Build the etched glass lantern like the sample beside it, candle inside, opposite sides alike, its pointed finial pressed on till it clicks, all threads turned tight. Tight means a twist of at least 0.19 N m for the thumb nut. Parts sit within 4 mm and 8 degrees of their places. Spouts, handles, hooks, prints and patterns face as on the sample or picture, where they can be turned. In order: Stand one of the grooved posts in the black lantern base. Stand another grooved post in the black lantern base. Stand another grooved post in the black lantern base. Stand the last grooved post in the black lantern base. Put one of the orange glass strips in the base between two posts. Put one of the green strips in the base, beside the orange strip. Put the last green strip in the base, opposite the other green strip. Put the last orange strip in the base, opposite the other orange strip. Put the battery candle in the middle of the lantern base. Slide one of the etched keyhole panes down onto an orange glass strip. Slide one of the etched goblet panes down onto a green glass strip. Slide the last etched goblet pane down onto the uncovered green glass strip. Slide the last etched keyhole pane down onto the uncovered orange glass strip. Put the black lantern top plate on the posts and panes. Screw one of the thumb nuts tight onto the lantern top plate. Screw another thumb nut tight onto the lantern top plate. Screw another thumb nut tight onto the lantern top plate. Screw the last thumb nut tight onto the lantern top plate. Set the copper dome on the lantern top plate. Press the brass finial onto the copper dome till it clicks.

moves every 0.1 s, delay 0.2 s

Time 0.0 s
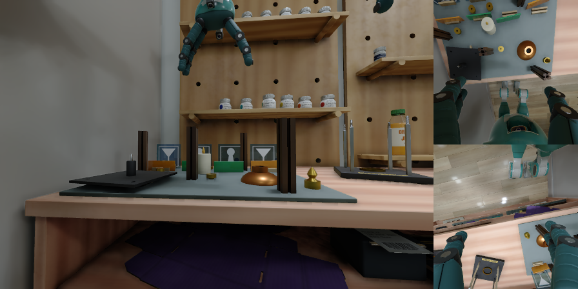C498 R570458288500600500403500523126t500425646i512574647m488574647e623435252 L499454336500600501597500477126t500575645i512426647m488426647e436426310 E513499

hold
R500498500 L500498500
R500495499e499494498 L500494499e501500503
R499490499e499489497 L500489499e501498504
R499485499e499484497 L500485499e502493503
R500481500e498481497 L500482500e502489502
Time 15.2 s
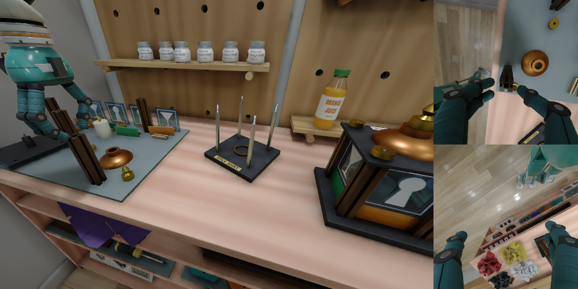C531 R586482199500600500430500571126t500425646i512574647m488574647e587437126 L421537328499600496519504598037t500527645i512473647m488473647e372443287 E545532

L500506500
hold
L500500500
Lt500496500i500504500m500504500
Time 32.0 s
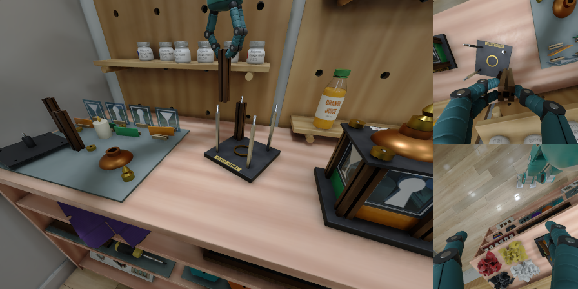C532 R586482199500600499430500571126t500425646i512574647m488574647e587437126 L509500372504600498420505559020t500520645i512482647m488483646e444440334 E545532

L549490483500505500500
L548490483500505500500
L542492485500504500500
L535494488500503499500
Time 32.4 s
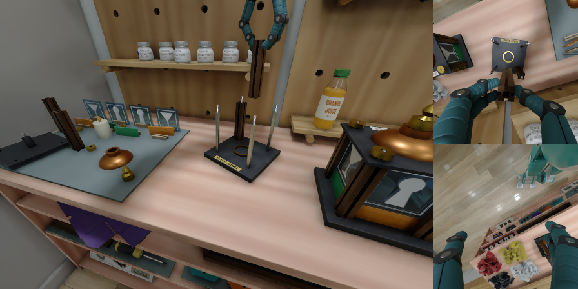C532 R586482199500600499430500571126t500425646i512574647m488574647e587437126 L530496365503600497424504565020t500520645i512482647m488483646e463439331 E545532

L522501493500502499500
L511507496
L503506499
hold
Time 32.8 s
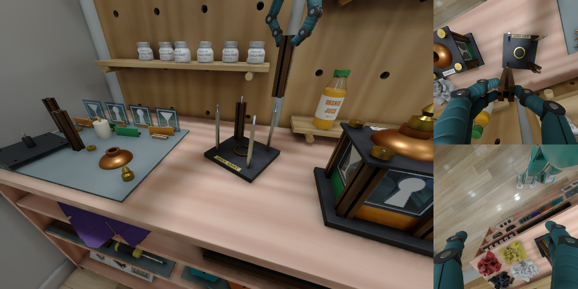C531 R586482199500600500430500571126t500425646i512574647m488574647e587437126 L541496361504600497426505567020t500520645i512482647m488483646e472441328 E545532

hold
L500500500
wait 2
L500503499500502501500
L500506499499503502500
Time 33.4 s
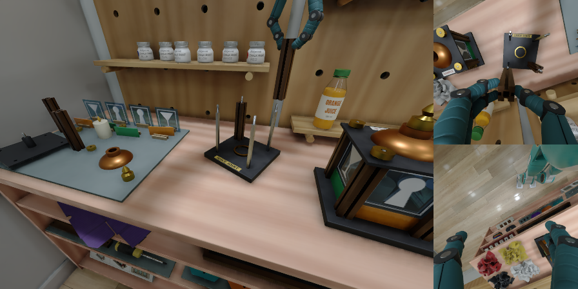C531 R586482199500600500430500571126t500425646i512574647m488574647e587437126 L541496361504600497426505567020t500520645i512482647m488483646e473441328 E545532

L500508499499502502500
L500508499
L500508499500501501500
L499509500
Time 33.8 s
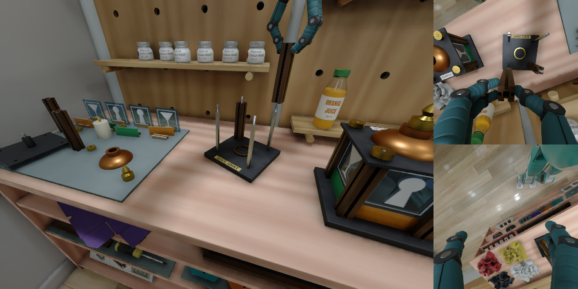C531 R586482199500600500430500571126t500425646i512574647m488574647e587437126 L541499360502600496428504569020t500520645i512482647m488483646e474442328 E545532

L500512500
L500513500
L500512500i500511496m500508498
L500509500
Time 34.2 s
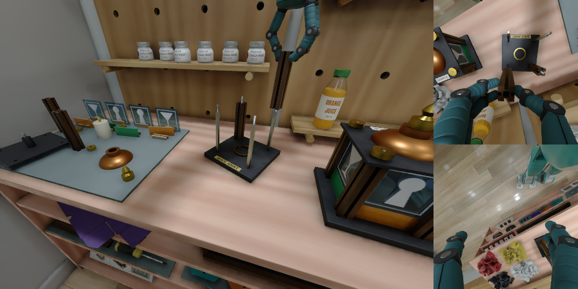C531 R586482199500600500430500571126t500425646i512574647m488574647e587437126 L541504360501600496429504570020t500520645i512482647m488483646e474445329 E545532

L500508500
L500506500
L500504500
hold
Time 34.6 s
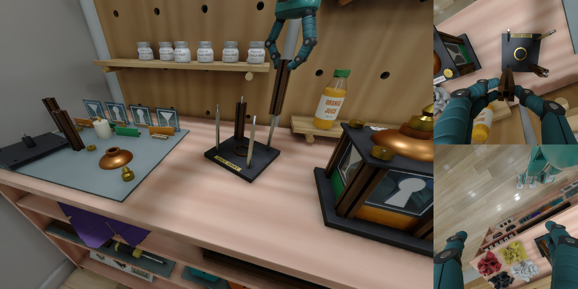C532 R586482199500600500430500571126t500425646i512574647m488574647e587437126 L541507360501600496429504570020t500520645i512482647m488483647e474446329 E545532

hold
hold
L500505500
L500513500
L500523500
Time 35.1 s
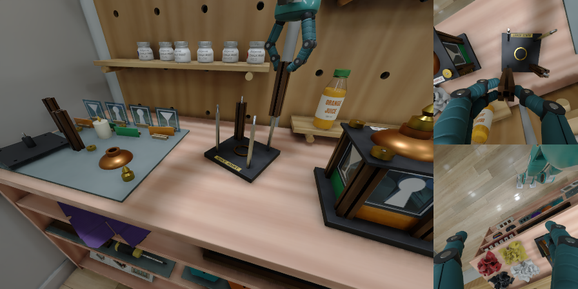C531 R586482199500600500430500571126t500425646i512574647m488574647e587437126 L541509360501600496429504570020t500520645i512482647m488483647e474447329 E545532

L500530500
L500533500500499499500
L500534500
L500534500
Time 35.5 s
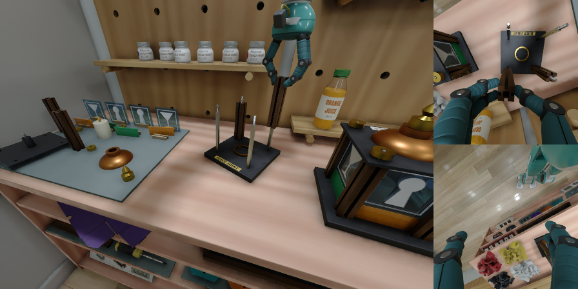C532 R586482199500600500430500571126t500425646i512574647m488574647e587437126 L541520361502600496428504570020t500520645i512482647m488483647e474452331 E545532

L500533500
L500529500
L500523500
L500515500
